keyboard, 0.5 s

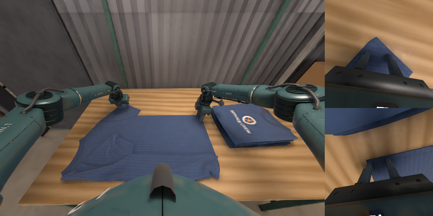R 234 514 468, 0 100 0, 1 0 -100, 40. L -266 512 569, 0 94 34, 100 0 1, 48. Base. Head 0 43. Camera 1329, 0 68 73, 100 0 0

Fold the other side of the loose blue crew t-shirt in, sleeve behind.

R> f1 s8 x20 L> f1 x26
